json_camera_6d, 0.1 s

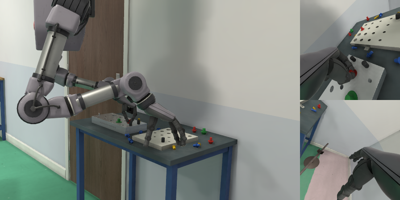R 44 141 1120, 2 100 0, 96 -1 29, 96, tips 15 -12 123, 26 105 124, 5 106 125, -16 106 122, -40 102 103. L -111 109 1844, 1 98 20, -98 5 -21, 3, tips 16 -36 124, 21 -56 125, 5 -52 125, -12 -43 56, -28 -40 51. Base. Camera 500, 3 -98 -18
{"right": {"position": [0.044, 0.141, 1.120], "rotation": [-0.285, 0.005, 0.958, 0.958, -0.015, 0.285], "gripper": 0.096, "thumb": [0.015, -0.012, 0.123], "index": [0.026, 0.105, 0.124], "middle": [0.005, 0.106, 0.125], "ring": [-0.016, 0.106, 0.122], "little": [-0.040, 0.102, 0.103]}, "left": {"position": [-0.111, 0.109, 1.844], "rotation": [0.215, 0.192, -0.957, -0.977, 0.054, -0.209], "gripper": 0.003, "thumb": [0.016, -0.036, 0.124], "index": [0.021, -0.056, 0.125], "middle": [0.005, -0.052, 0.125], "ring": [-0.012, -0.043, 0.056], "little": [-0.028, -0.040, 0.051]}, "base": [0.000, 0.000, 0.000]}

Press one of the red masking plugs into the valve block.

{"right": {"position": [0.044, 0.142, 1.120], "rotation": [-0.285, 0.005, 0.958, 0.958, -0.015, 0.286], "gripper": 0.096, "thumb": [0.015, -0.012, 0.123], "index": [0.026, 0.105, 0.124], "middle": [0.005, 0.106, 0.125], "ring": [-0.016, 0.106, 0.122], "little": [-0.040, 0.102, 0.103]}, "left": {"position": [-0.111, 0.108, 1.844], "rotation": [0.214, 0.192, -0.958, -0.977, 0.057, -0.207], "gripper": 0.004, "thumb": [0.016, -0.035, 0.124], "index": [0.021, -0.057, 0.125], "middle": [0.005, -0.053, 0.125], "ring": [-0.012, -0.043, 0.056], "little": [-0.028, -0.040, 0.050]}, "base": [0.000, 0.000, 0.000]}
